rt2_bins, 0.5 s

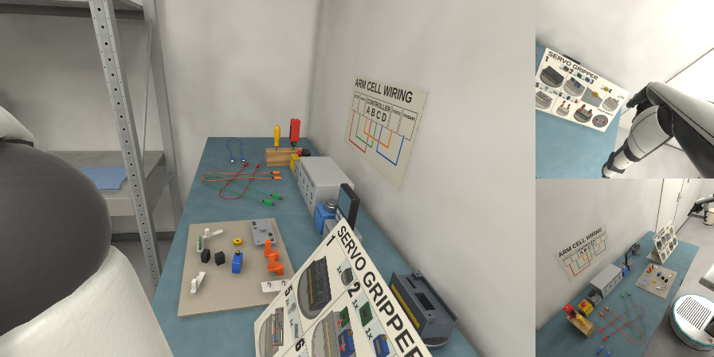R 506 -183 388, 0 0 -100, 100 0 0, 97, tips 21 -16 175, 22 143 178, 9 62 112, -15 56 98, -31 54 90. Base. Camera 581 -190 518, -7 90 -44, 100 9 4

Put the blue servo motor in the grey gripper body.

0 127 153 126 128 128 128 113 128 141 129 128 112 130 128 128 125 128 129 124 128 129 124 128 128 128
